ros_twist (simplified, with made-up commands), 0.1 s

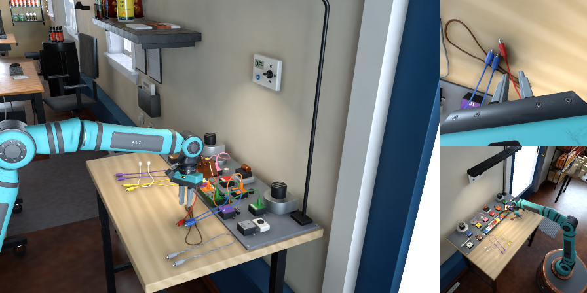R 744 -278 60, -11 -2 -99, -22 97 1, 21. Camera -128 -1201 802, 70 61 -38, 66 -75 2

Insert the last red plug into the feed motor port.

twist: {linear: {x: -0.033, y: -0.025, z: -0.040}, angular: {x: 0.00, y: 0.00, z: 0.00}}
gripper: {position: 0.021}
